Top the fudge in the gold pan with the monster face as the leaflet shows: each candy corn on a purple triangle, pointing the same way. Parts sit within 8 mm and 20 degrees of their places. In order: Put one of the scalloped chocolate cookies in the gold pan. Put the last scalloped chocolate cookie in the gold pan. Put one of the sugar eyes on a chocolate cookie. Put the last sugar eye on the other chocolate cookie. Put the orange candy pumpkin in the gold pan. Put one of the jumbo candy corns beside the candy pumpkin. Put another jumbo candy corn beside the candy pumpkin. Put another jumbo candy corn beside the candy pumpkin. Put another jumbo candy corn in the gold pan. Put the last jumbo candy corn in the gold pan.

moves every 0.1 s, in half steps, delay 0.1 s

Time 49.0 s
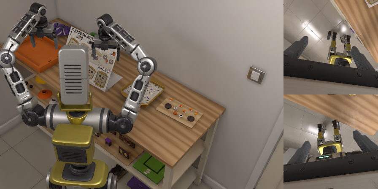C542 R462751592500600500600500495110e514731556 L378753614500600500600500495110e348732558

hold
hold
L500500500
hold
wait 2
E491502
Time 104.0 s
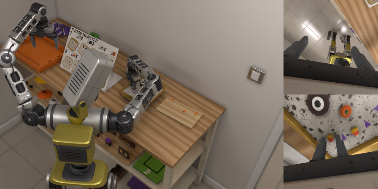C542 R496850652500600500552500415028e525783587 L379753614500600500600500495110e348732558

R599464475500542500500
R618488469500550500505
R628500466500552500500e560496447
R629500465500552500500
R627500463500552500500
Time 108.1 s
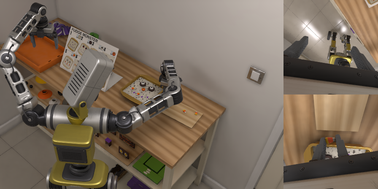C542 R544843635501600500469500405025e551780563 L379752614500600500600500495110e348732558

R397506492502492501500e487488515
R420512494500494500500
R451516497499496502500
R477516498
R493508500
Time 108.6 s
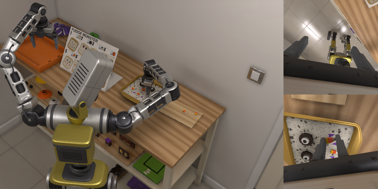C542 R520845633501600500475500403025e547778567 L379753614500600500600500495110e348732558

hold
hold
R500510500
R500522500
R500528500
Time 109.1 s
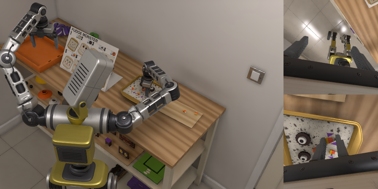C542 R519847633500600500475500403025e547779567 L379753614500600500600500495110e348732558

R500526500503498500500
R500522500
R501518498500500500500
R502510501
R499504502500500500514
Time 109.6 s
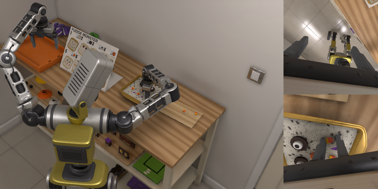C542 R519853633500600500475500403025e547781568 L379753614500600500600500495110e348732558

R500500500500500500508
R500500500
hold
hold
hold
R500484500
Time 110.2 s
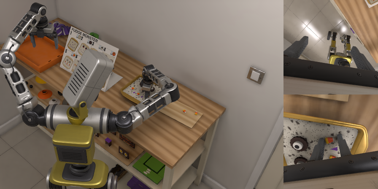C542 R519853633500600500475500403033e547782568 L379753614500600500600500495110e348732558

R505466496
R533452489500500500504
R567448479500500500503
R598464470e535494444
R618488462e536504440
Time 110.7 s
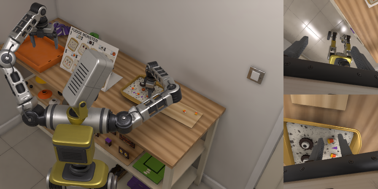C542 R527844631500600501475501403036e551779563 L379753614500600500600500495110e348732558

R626500458
R626502458498500499503
R625500459
R626500458498502499500
R628500459
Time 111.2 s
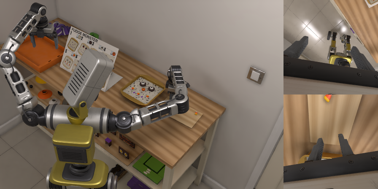C542 R557842621500600500475500403039e559783548 L379753614500600500600500495110e348732558

R625504460
R613520463
R595534470
R563538481e496504516
R530532492e496502512
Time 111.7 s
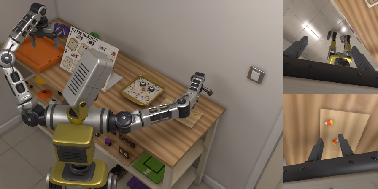C542 R589845611500600500474500403039e560786545 L379753614500600500600500495110e348732558

R511518498
hold
hold
hold
R499514502
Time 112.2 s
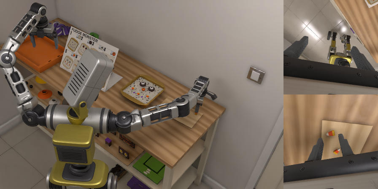C542 R596851609500600500475500403039e560787547 L379752614500600500600500495110e348732558

R499526502500502500500
R500534500
R500534500502502501500
R500528500
R500520500500500500500
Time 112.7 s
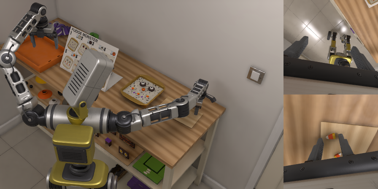C542 R596857609500600500474500404039e560789548 L379753614500600500600500495110e348732558

R500510500
R502504501
hold
hold
hold
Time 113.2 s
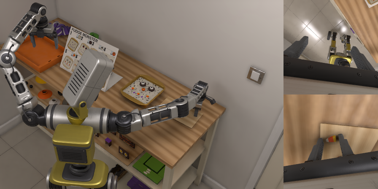C542 R596860609500600500473500404039e559790549 L379753614500600500600500495110e348732558

R498500499500500500480
hold
hold
hold
hold
hold
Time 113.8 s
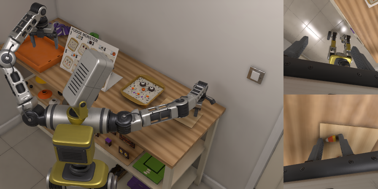C542 R596860609500600500473500404027e559790549 L379753614500600500600500495110e348732558

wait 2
R500492500
R500476500500500500490
R496450502
R484422506500502500500
R455420514500504500500
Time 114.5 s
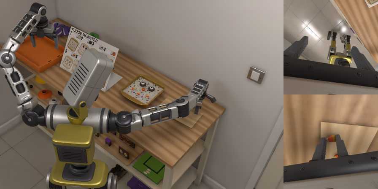C542 R596857609500600500473500404025e560788547 L379753614500600500600500495110e348732558

R414446527500506500500
R387476534499506502500
R376492539499506502500
R375500540500508500500e491482523
R375502540500508500500
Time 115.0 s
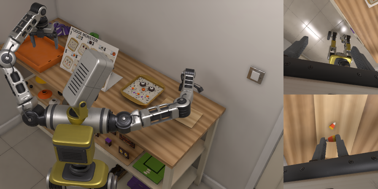C542 R572842616500600500468500405025e560784545 L379753614500600500600500495110e348732558

R373500539499508502500
R373502539499506502500
R376502539502506501500
R376500539502508501500
R380502537500508500500e457480563
